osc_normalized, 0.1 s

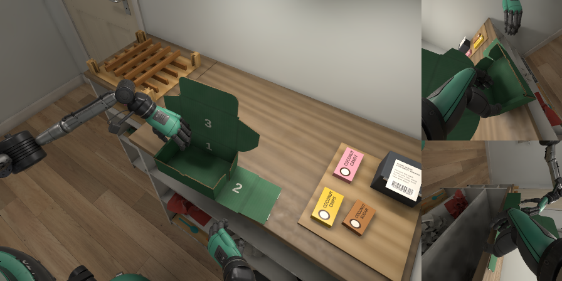R 434 -215 866, 71 3 -70, -5 100 0, 42, tips 15 18 124, 21 75 126, 4 75 125, -12 75 121, -28 78 110. L 560 84 962, 18 2 -98, -15 99 -1, 52, tips 15 -14 124, 21 -80 125, 4 -80 125, -12 -81 121, -28 -83 109. Base. Camera 220 -337 1610, 49 39 -78, 57 -82 -5

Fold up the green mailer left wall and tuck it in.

[-0.001, 0.010, -0.032, 0.000, 0.000, 0.000, 0.13, 0.000, 0.000, 0.000, 0.000, 0.000, 0.000, 0.000, 0.000, 0.000, 0.000, 0.000, 0.000, 0.000, 0.000, 0.000, 0.003, -0.059, -0.078, 0.000, 0.068, 0.076, -0.08, 0.000, 0.000, 0.000, 0.000, 0.000, 0.000, 0.000, 0.000, 0.000, 0.000, 0.000, 0.000, 0.000, 0.000, 0.000, 0.000, 0.000, 0.000]
